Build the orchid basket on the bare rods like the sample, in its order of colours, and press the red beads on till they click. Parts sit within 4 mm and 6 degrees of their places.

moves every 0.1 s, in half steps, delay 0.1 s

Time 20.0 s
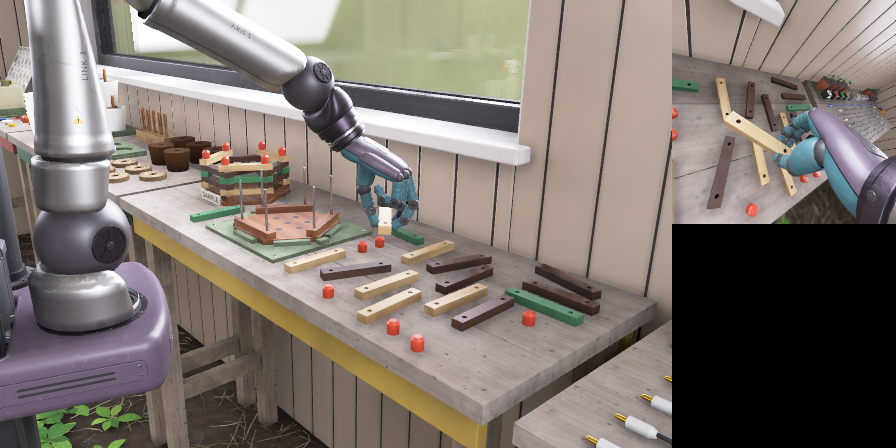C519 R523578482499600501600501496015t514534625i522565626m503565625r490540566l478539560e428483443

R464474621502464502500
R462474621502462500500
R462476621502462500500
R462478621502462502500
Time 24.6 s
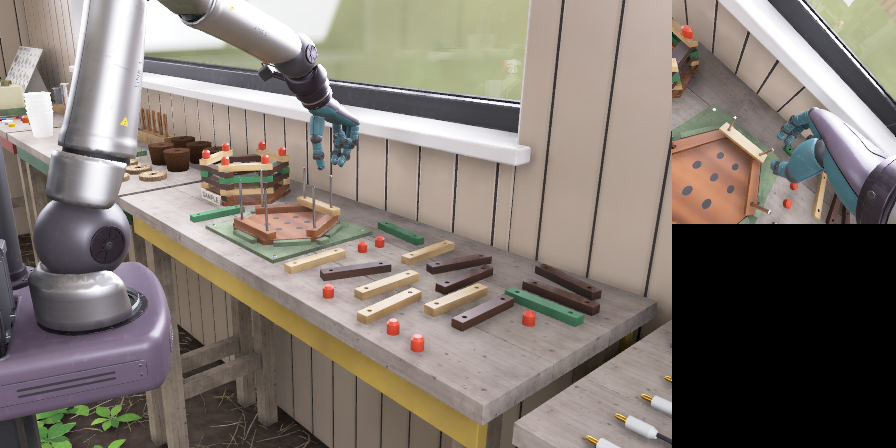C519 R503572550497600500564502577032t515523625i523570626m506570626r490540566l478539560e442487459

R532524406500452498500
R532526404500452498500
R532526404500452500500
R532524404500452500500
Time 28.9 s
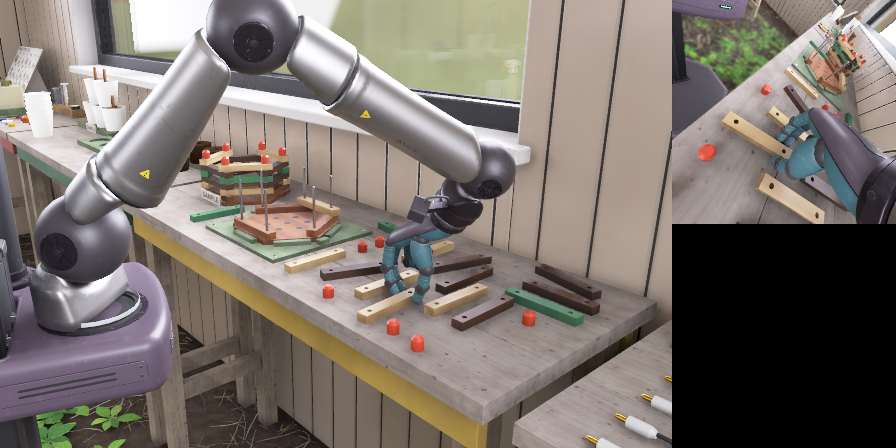C519 R533604467500600500433500574019t515532624i522565625m504566625r490540566l478539560e483507426

Rt501511498i500494499m500495499
Rt501513497m500494498
Rt501514496
Rt500514496
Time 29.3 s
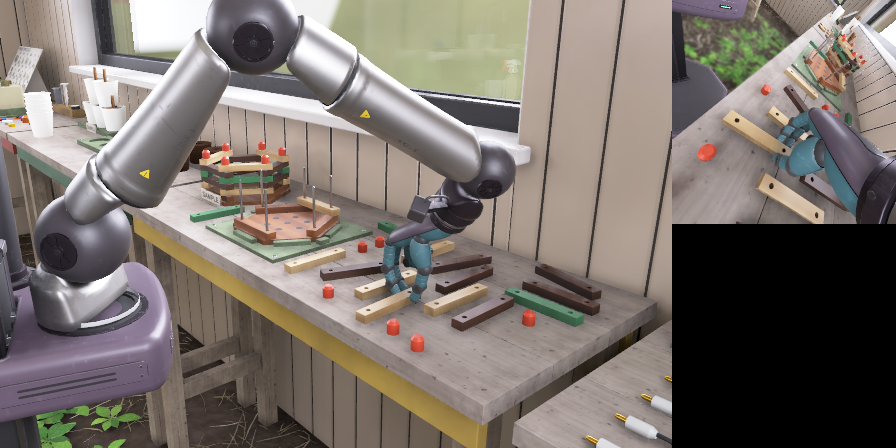C519 R533604467500600500433500574016t516534625i523565625m503565625r490540566l478539560e483507426

Rt499514496
hold
Rt499514496
hold
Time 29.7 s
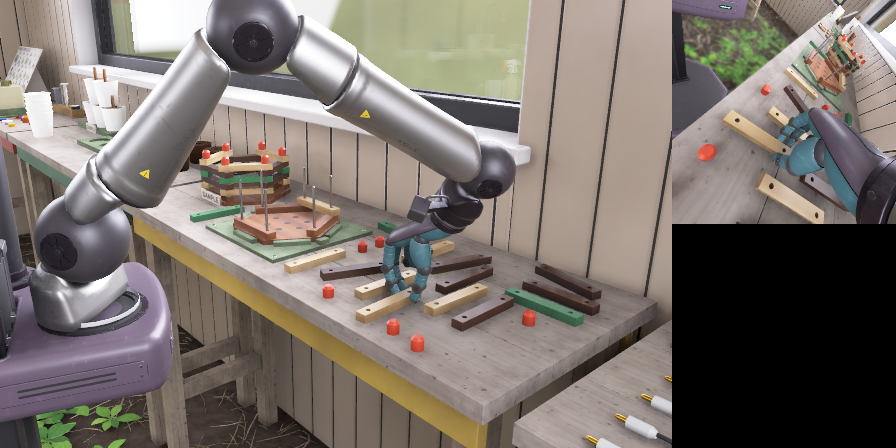C519 R533604467500600500433500574015t515535625i523565625m503565625r490540566l478539560e483507426

hold
R498476500500498500500
R496450504
R482428525500492500500
R465424550500488500500
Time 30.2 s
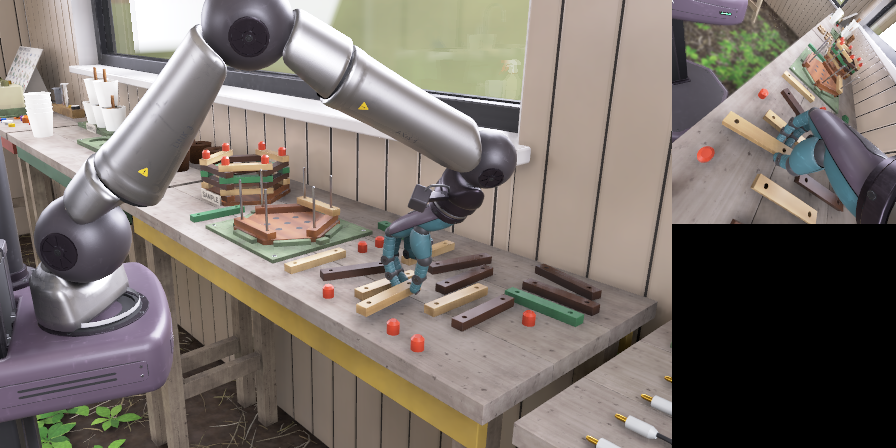C519 R532599468500600500432500573015t515535625i523565625m503565625r490540566l478539560e481505427

R445432578498486500500
R436444595498486500500
R429452603498486500500
R427454605500486500500
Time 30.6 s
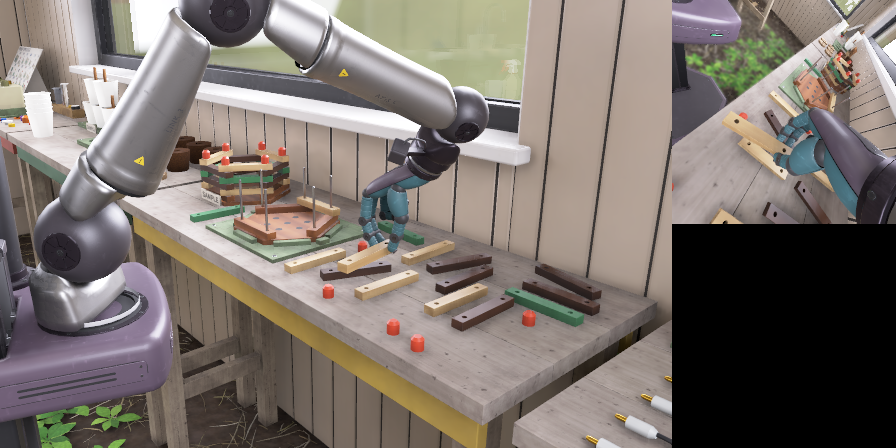C519 R522586484501600499425501566015t515535625i523565625m503565625r490540566l478539560e473498433

R427452605500486500500
R427452605500484500500
R429454607498484500500
R429456607498486500500
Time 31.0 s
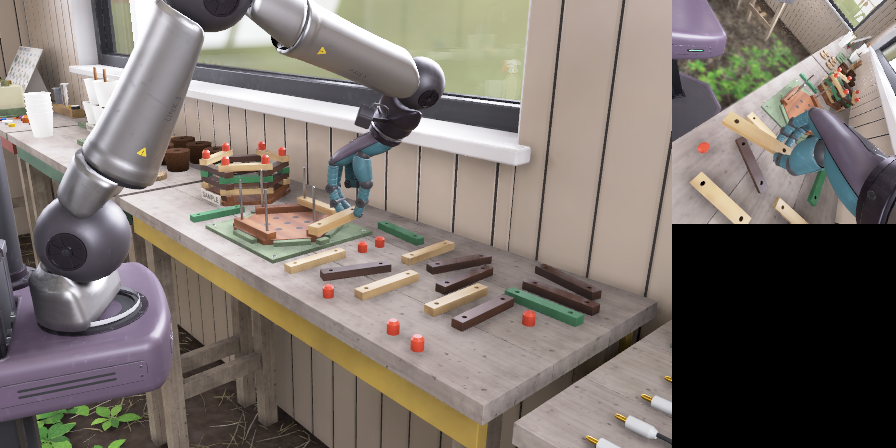C519 R510579500501600498420502560015t515535625i523565625m503565625r490540566l478539560e469496438

R427460607500486500500
R425466607500486500500
R425472609500486500500e500506554
R425480609500486500500
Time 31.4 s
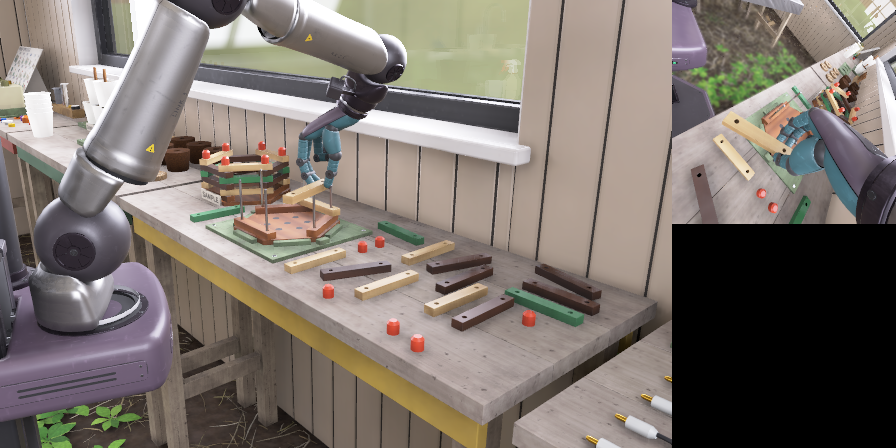C519 R498573520501600497415503553015t515535625i523565625m503565625r490540566l478539560e467495445

R425486611500484500500
R423492609500484500500
R423496611500486500500
R423498609500486500500
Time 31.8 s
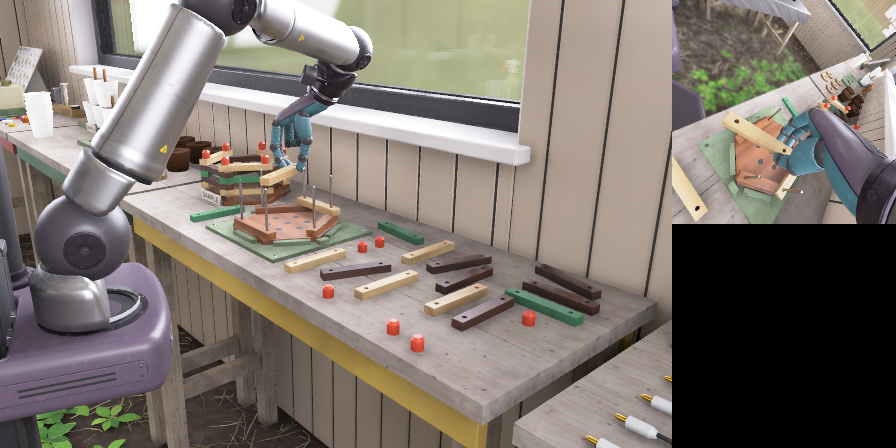C519 R483570543501600496410503543015t515535625i523565625m503565625r490540566l478539560e469499459

R425498607500486500500
R431498601500486500500
R442498584500490500500
R456500561500492500500
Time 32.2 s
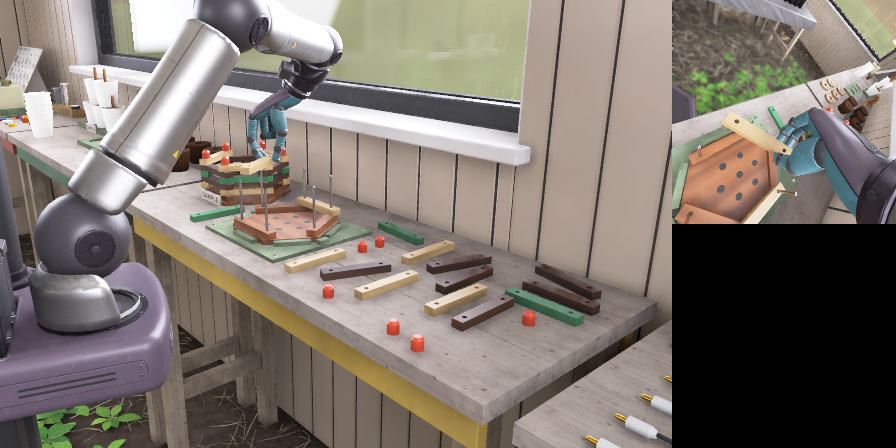C519 R472570559502600496407503536015t515535625i523565625m503565625r490540566l478539560e470504471

R474498534
hold
R498498500502500500500
hold
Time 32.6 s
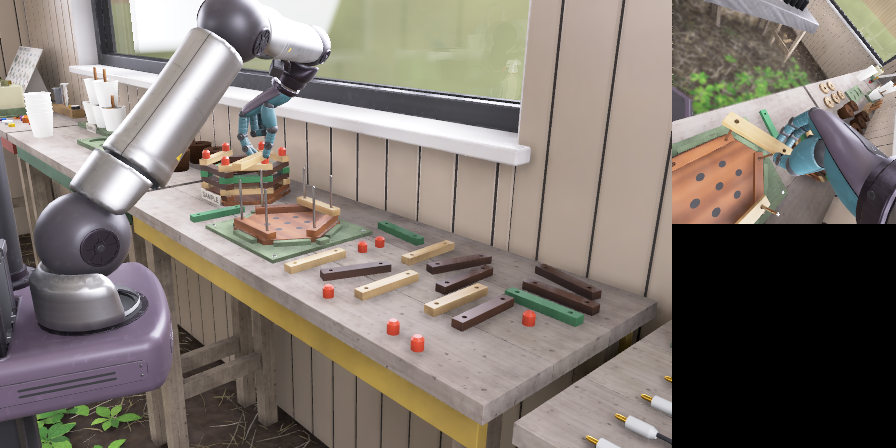C519 R467570566502600495406503534015t515535625i523565625m503565625r490540566l478539560e470507478

hold
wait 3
R500496496
hold
hold
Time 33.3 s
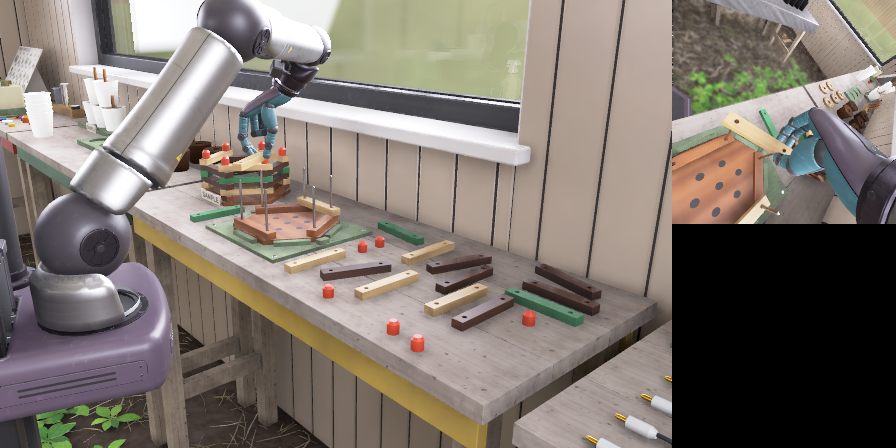C519 R467570566502600496406503534015t515535625i523565625m503565625r490540566l478539560e470507478

hold
R498512496500502500500
R498524496500504498500
R498530496
R498526498
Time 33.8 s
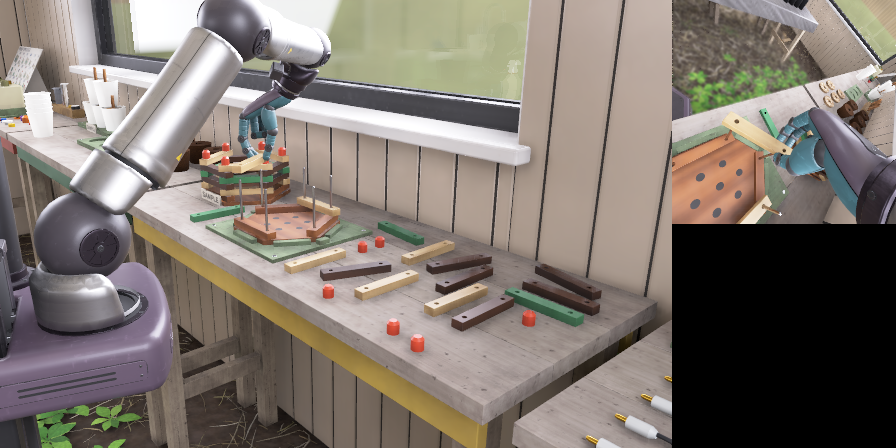C519 R467572565502600496406503535015t515535625i523565625m503565625r490540566l478539560e470507477

R500526498
R500532498
R500544498
R500558496
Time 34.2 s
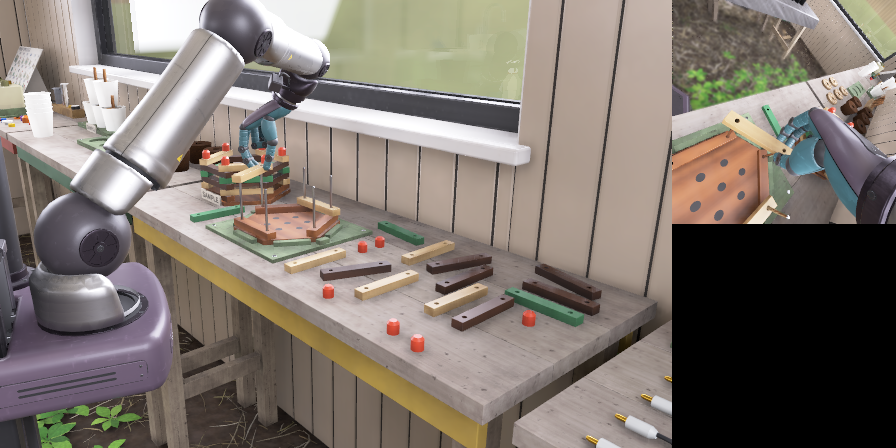C519 R467578565502600496407504536015t515535625i523565625m503565625r490540566l478539560e471508478

R500568496
R500570496
R498562498
R500550498
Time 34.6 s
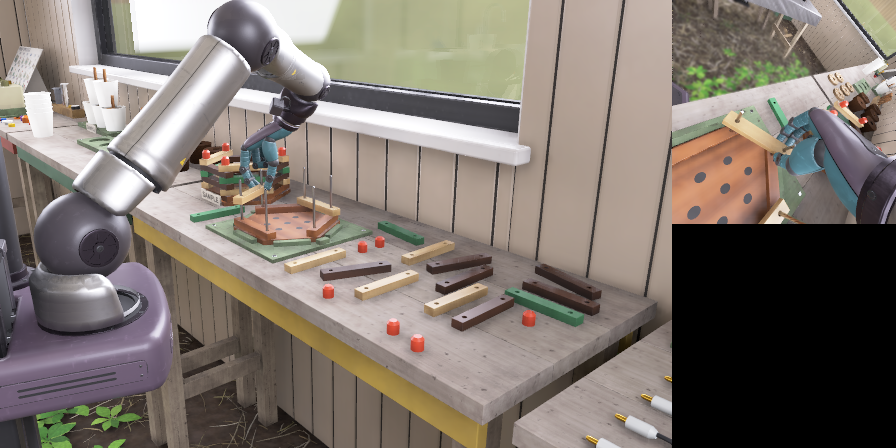C519 R467589565502600496407504536015t515535625i523565625m503565625r490540566l478539560e473511479

R500530498
hold
hold
hold
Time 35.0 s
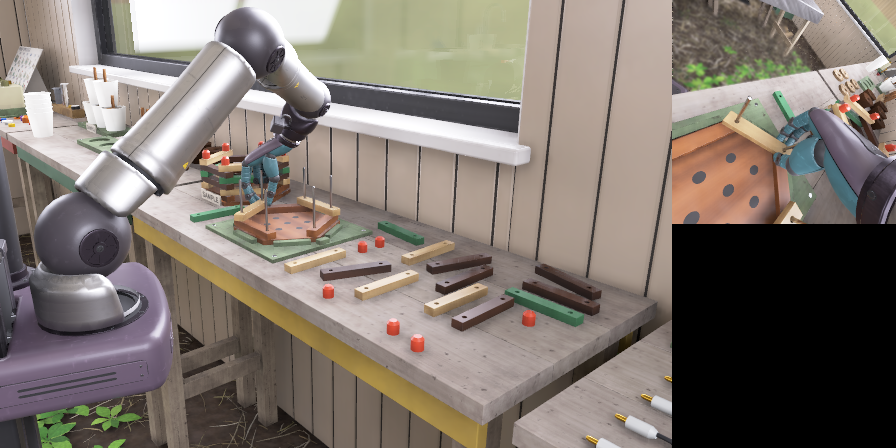C519 R467596565502600496407504536015t515535625i523565625m503565625r490540566l478539560e475513480

Rt500507498i500497499m500497499
R498494498t500501500i500499500m500499500
R498476498t500498500i500502500m500502500
R498450498t500496500i500504500m500504500
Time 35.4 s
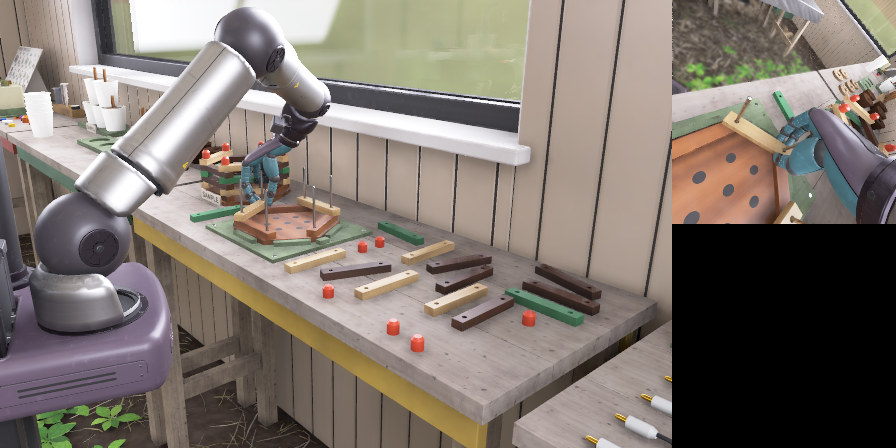C519 R467595565502600496407504536018t515533625i523566626m503566626r490540566l478539560e475513480

R500422498t500488499i500509500m500509500
R500404496500502500500i500506500m502507500
R501394492500504502500t500493500i501500500m502501500e473468484
R509396483500508502500t500498500m502497500e474466476
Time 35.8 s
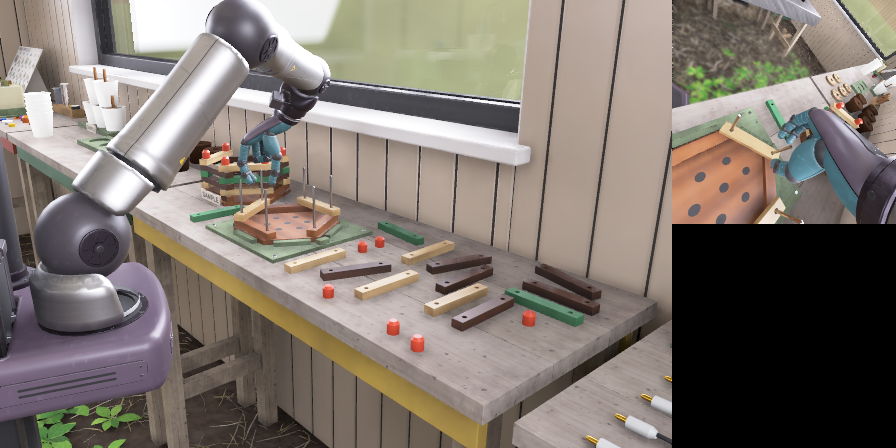C519 R468582565502600496407504536036t515523625i523573626m504574626r490540566l478539560e472510478

R531424456502512500500
R557460426502516500500t500501500m501499500
R576486405500518500500
R581496400500518502500
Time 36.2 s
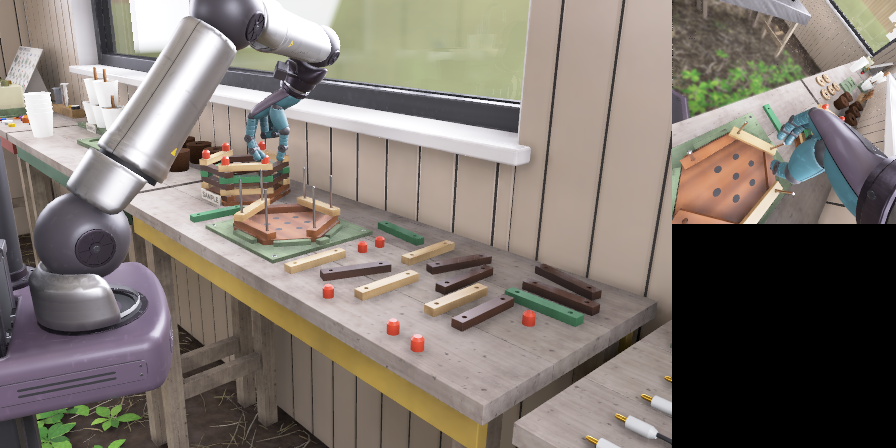C519 R474570557502600497410503544033t515523625i524570626m506571626r490540566l478539560e469503471

R581500398500518500500
R579502398502518500500
R579508398502518500500
R579514398500516500500
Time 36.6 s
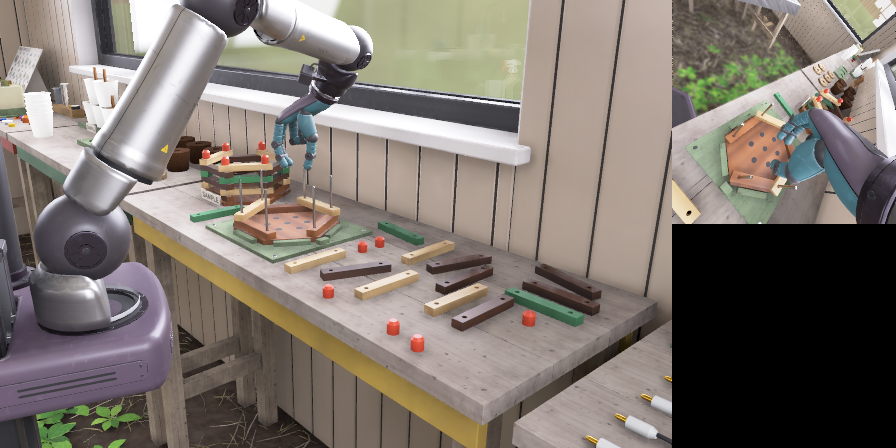C519 R489570539501600498416502554032t515523625i524570626m506571626r490540566l478539560e469498457

R579522400500516500500
R577530401500518500500
R578538403502518500500
R576544403502518500500
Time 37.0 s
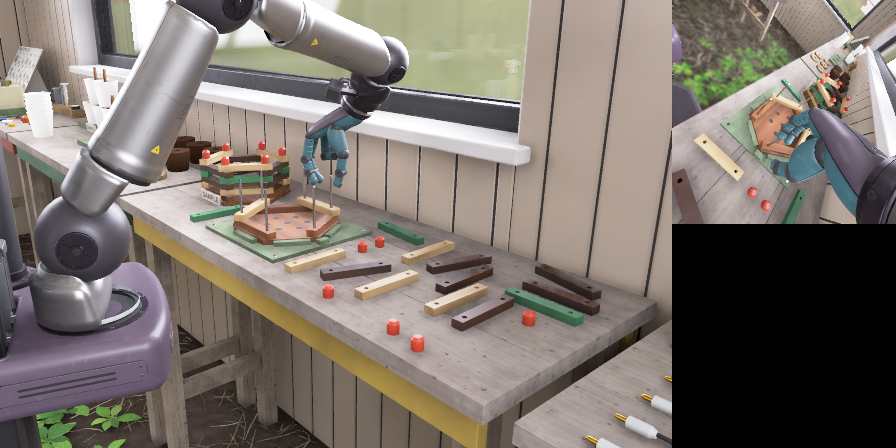C519 R505576520501600498423502563032t515523625i524570626m506571626r490540566l478539560e470497446

R574546405502516500500
R574548405500516500500
R574550407500516500500
R574550407500518500500
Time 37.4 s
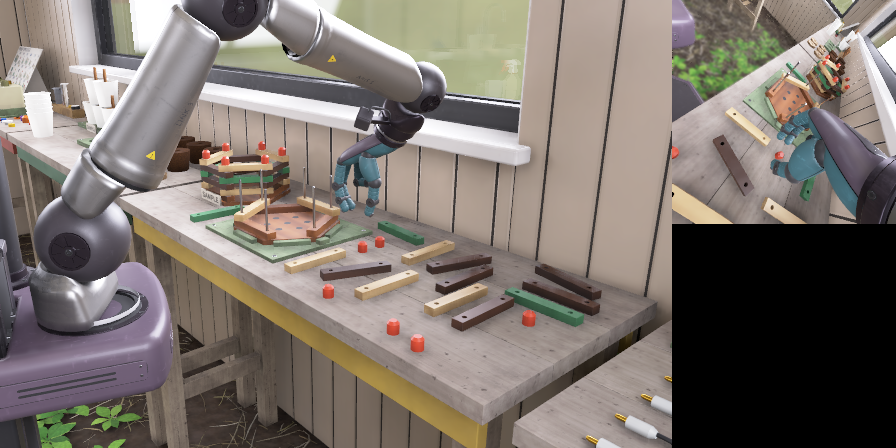C519 R517583505500600499429501570032t515523625i524570626m506571626r490540566l478539560e473498441

R572550411502518500500
R566546415502516500500
R553538430500512500500
R539526447500510498500
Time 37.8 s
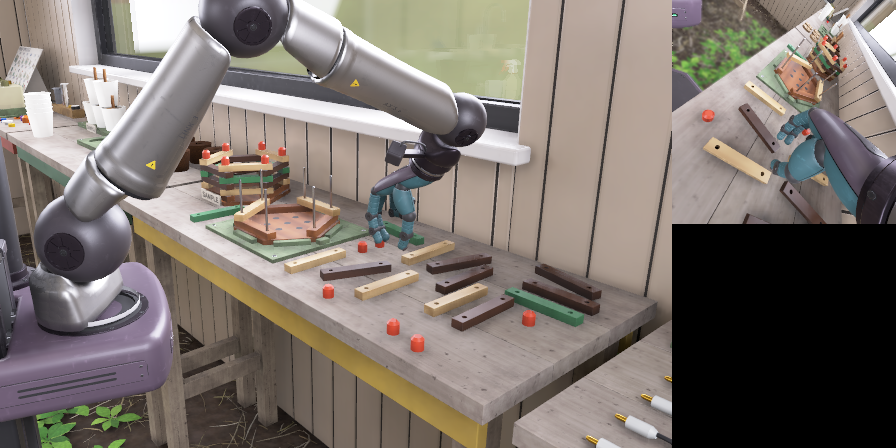C519 R530592490500600500436500577032t515523625i524570626m506571626r490540566l478539560e479503435

R522514470
hold
R500500498500500500500
hold
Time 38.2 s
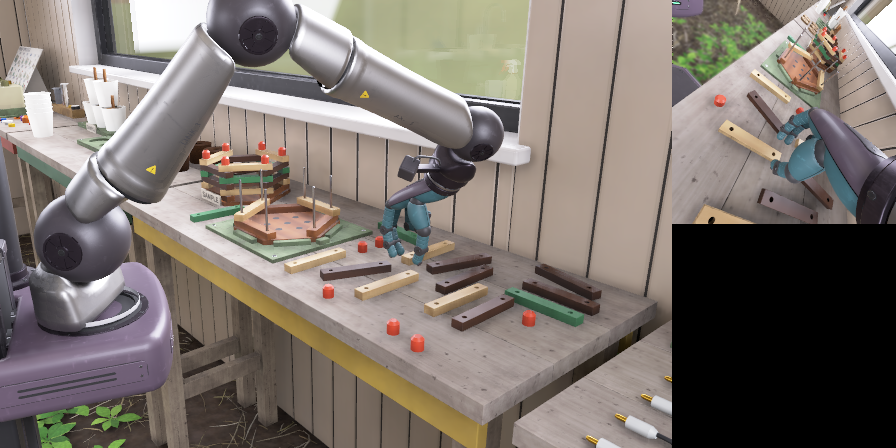C519 R534595485500600500439500579032t515523625i524570626m506571626r490540566l478539560e482505432

R498498500
R498502500
R498518500
R498534500
R498546500e517514507
R498546498
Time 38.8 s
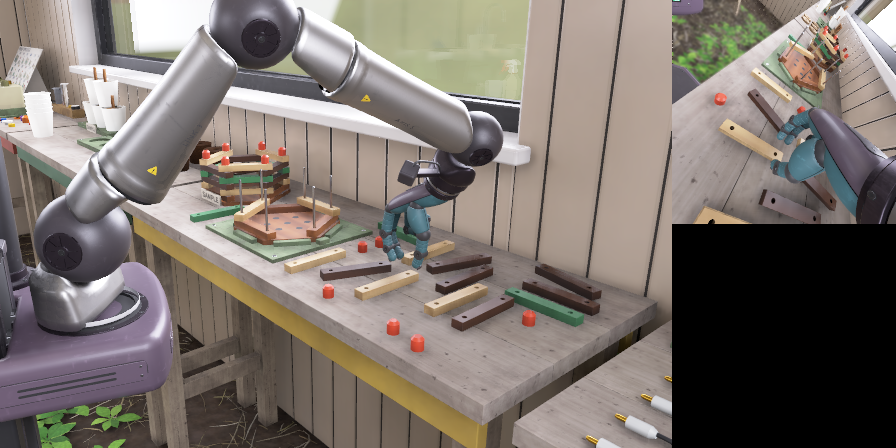C519 R534598485500600500439500579032t515523625i524570626m506571626r490540566l478539560e483506432

R498530498
R498514498
hold
hold
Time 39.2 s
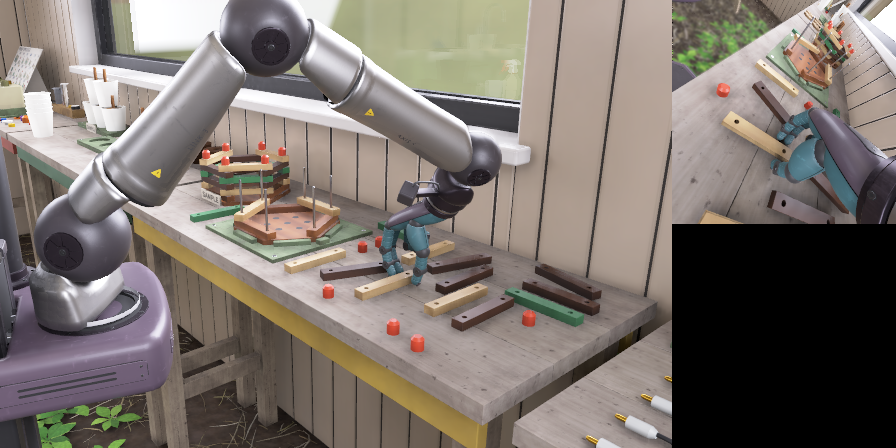C519 R534604485500600500439500579032t515523625i524570626m506571626r490540566l478539560e485508433

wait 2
Rt501508499i498497500m498496500
Rt501511499i499494499m498495499
Rt501510499i499494499m498495499
Rt501510499i500494499m499494499
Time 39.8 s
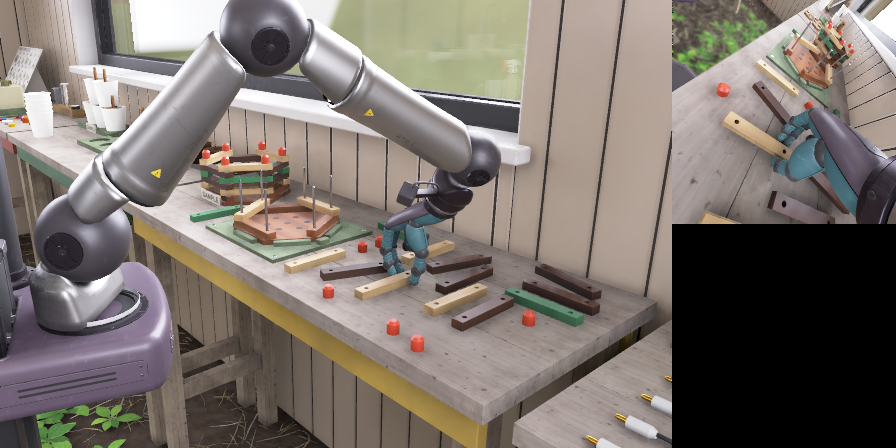C519 R533604485500600500439500579023t516529624i522567625m504568625r490540566l478539560e485508433

Rt501510498i499495499m500495499
Rt500512497i499495499m500495499
Rt500514497i499494499m500494499
Rt499514496
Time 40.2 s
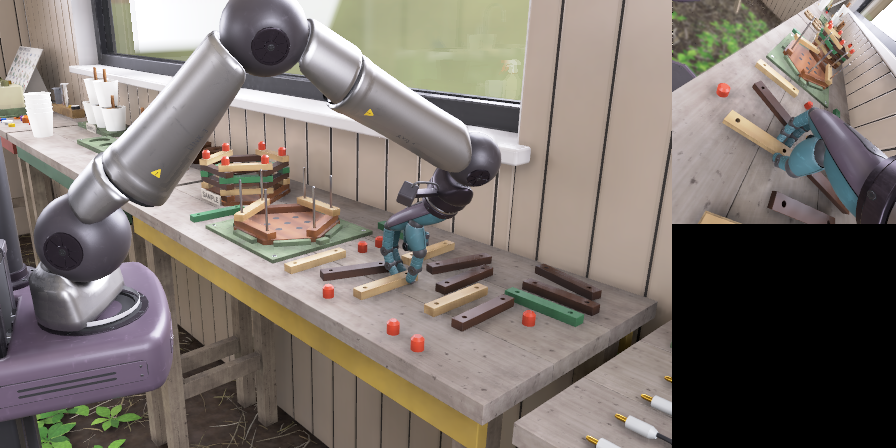C519 R534604485500600500439500579016t516534624i522565625m504565625r490540566l478539560e485508433

Rt498514496
Rt498515496
hold
hold
hold
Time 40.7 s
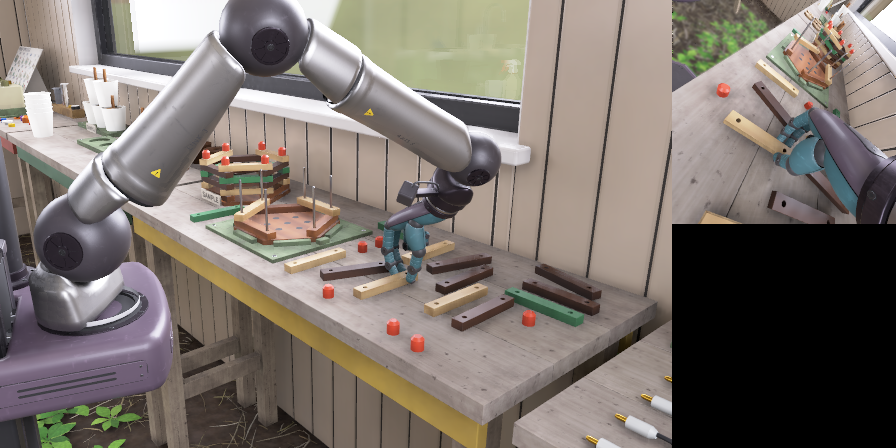C519 R534604485500600500439500579015t515535625i522565626m503565626r490540566l478539560e485508433

R498478500
R496456502500502500500
R485434517498510500500
R468426534498518500500
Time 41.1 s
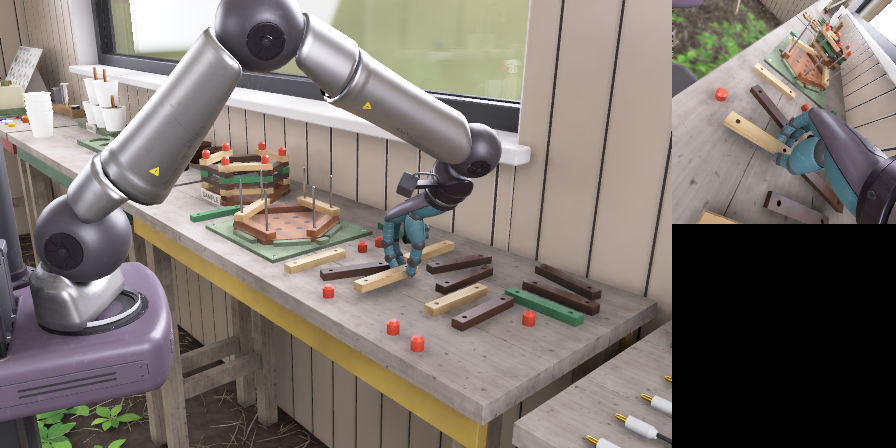C519 R533599485500600500440500580015t515535625i522565626m503566626r490540566l478539560e484506433

R448432560498522500500
R433442575498524500500
R426450585498524500500
R424454587498524502500
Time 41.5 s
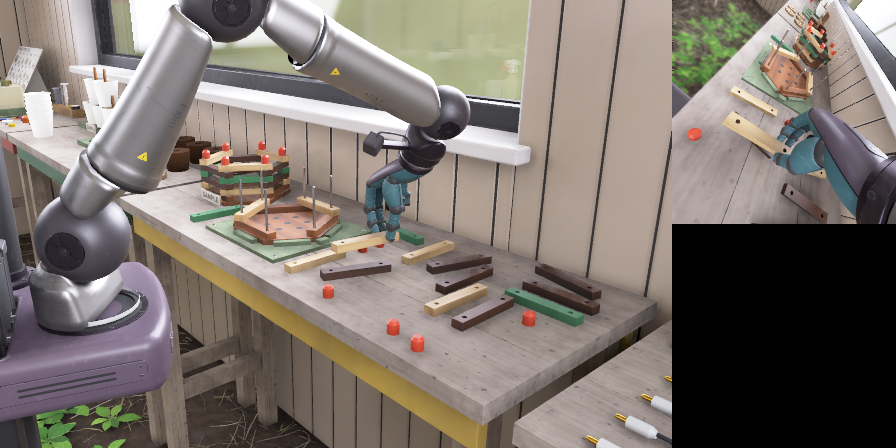C519 R523587498500600498453502588015t515535625i522565626m503566626r490540566l478539560e471496437

R424454587500524502500
R424454587500524500500
R422454587500524500500
R422456585498524500500
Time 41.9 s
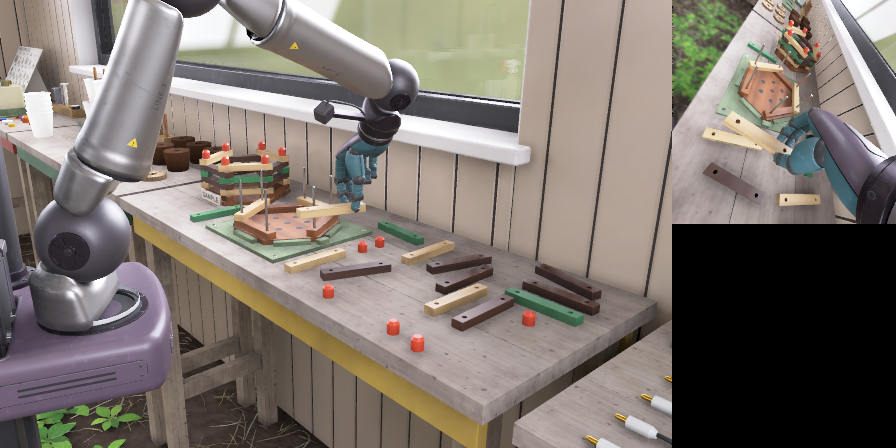C519 R509579514499600497466502594015t515535625i522565626m503566626r490540566l478539560e459490441

R425456583498524502500
R433458577500522502500
R444466562500518500500
R459474545500512500500
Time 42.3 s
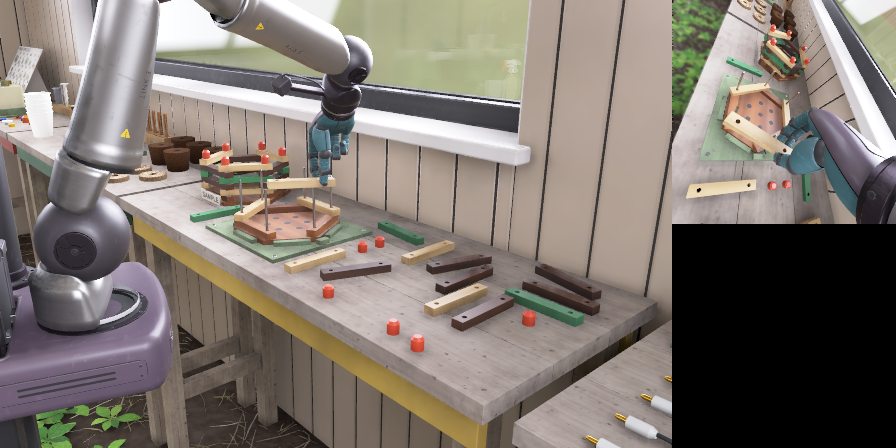C519 R498573527498600496478503598015t515535625i522565626m503566626r490540566l478539560e452488444

R476484526
hold
hold
hold
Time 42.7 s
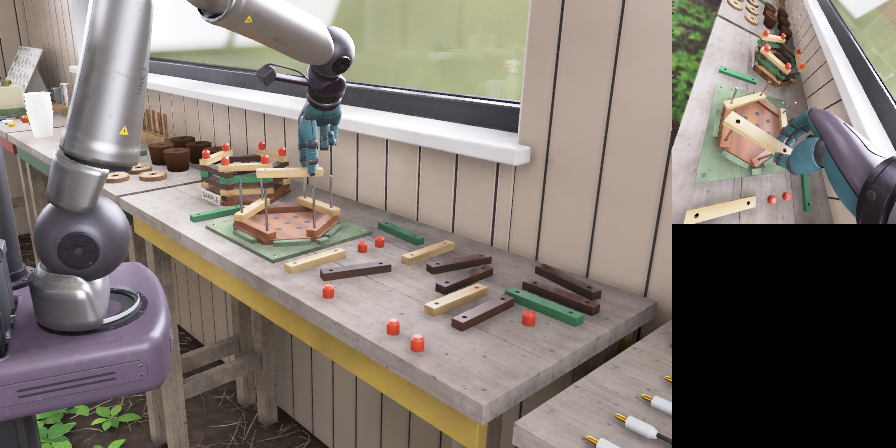C519 R494570531498600496482503598015t515535625i522565626m503566626r490540566l478539560e449487445

R498512496502504500500
R496524494
R496530494502504500500
R498528496
R500526498
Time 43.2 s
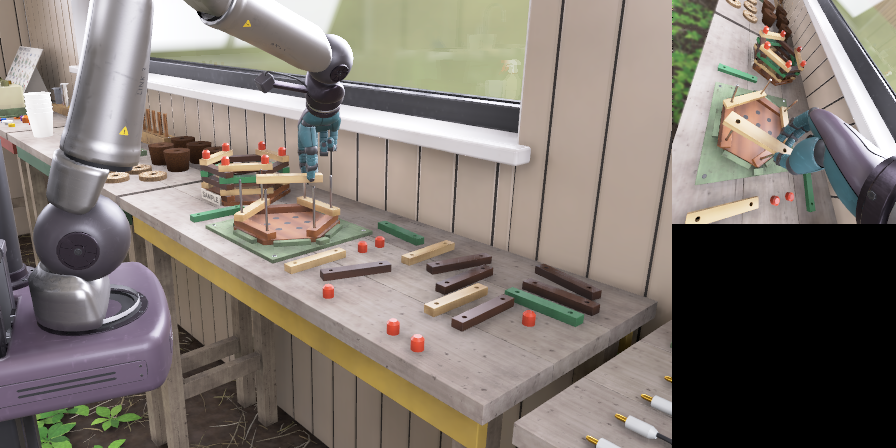C519 R494574531498600497484503599015t515535625i522565626m503566626r490540566l478539560e449487445

R500530498
R498544498
R498558496
R500568498
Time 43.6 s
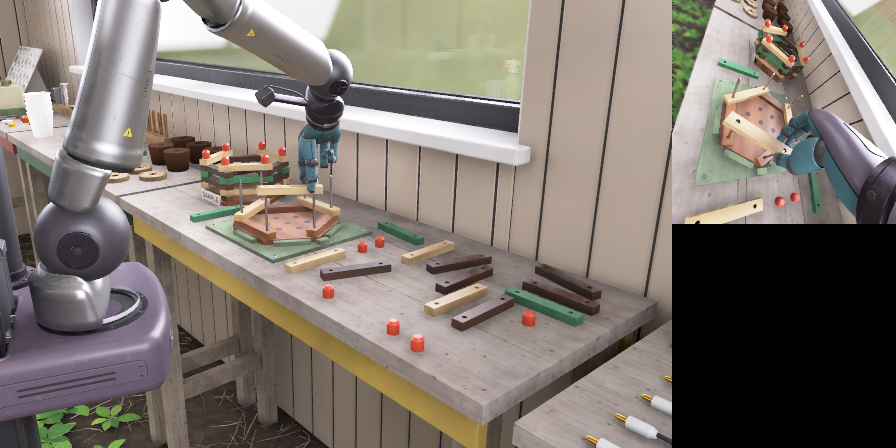C519 R494580531498600497484502599015t515535625i522565626m503566626r490540566l478539560e452488445

R500570496
R500562498
R498550496
R498530498
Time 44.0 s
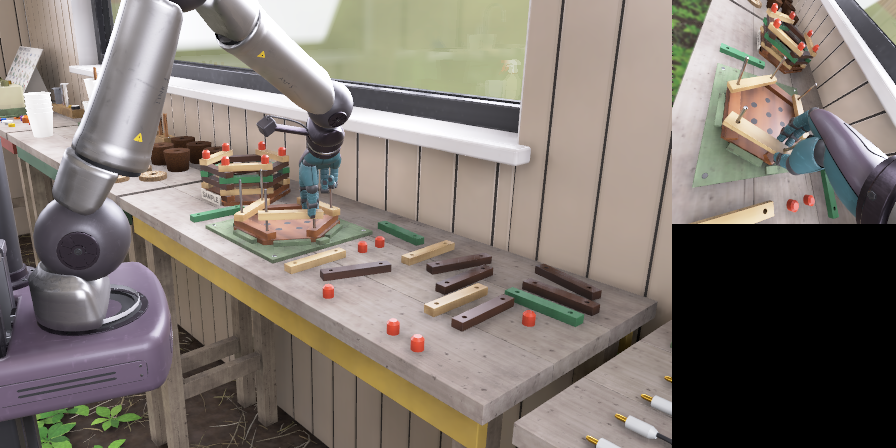C519 R494592531498600497484503599015t514535625i522565626m503566626r490540566l478539560e459491447

hold
hold
hold
Rt500507498i500497499m500497499
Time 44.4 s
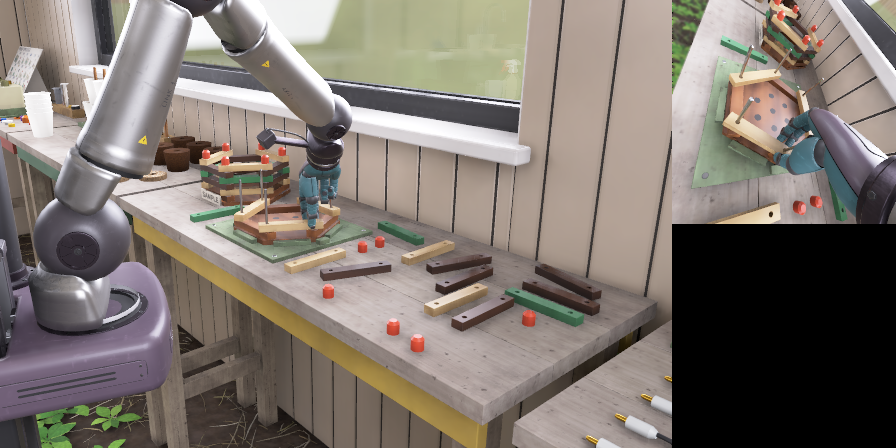C519 R494596531498600497484502599015t514535625i522565626m503565626r490540566l478539560e461492448

R500494498t501500500i500499500m500499500
R500474498t500498500i500502500m500502500
R500450498t500496500i500504500m500504500
R498422498t499487499i500510499m500510499
